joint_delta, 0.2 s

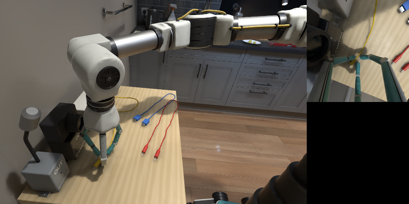R joints 84 8 -88 57 -104 84 55, 651 58 24, 11 -4 -99, -99 8 -11, 18, tips 0 -15 200, 13 8 200, -13 8 199. Torso joints 364. Camera 481 338 445, 9 -81 -58, -99 -15 6

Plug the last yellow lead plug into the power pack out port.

R492494498487496490492496t500504500i497498500m502499500
